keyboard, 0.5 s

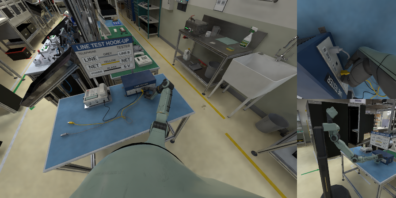R -46 663 648, -91 10 41, 3 99 -16, 13, tips 19 34 149, 21 79 150, 8 52 88, -13 49 79. Base. Head -12 50. Camera 716, 0 77 64, 100 0 0

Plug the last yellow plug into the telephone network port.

> d22 r3 s11 l1 x1 thumb 0 1 0 index 1 -3 0
